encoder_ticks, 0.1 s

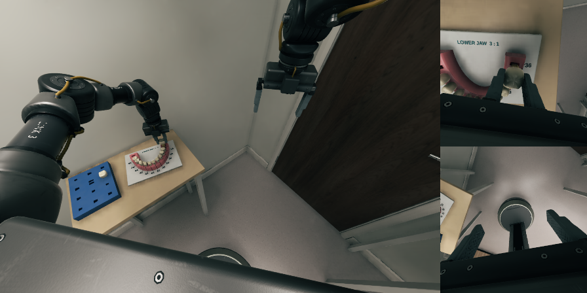R joints 144 -1 -143 97 -32 49 -172, 521 -84 422, 0 0 -100, 0 -100 0, 110. L joints 89 34 -120 62 -63 13 -35, 607 411 90, -1 1 -100, 42 -91 -1, 30. Torso joints 871. Base. Camera 126 14 702, 63 11 -77, 18 -98 0
3689,2037,426,3147,1690,2603,86,110,3056,2440,686,2748,1331,2195,1655,30,871,0,0,2048

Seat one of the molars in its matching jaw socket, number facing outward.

3689,2037,426,3147,1690,2603,86,110,3049,2438,686,2744,1337,2194,1654,27,871,0,0,2048
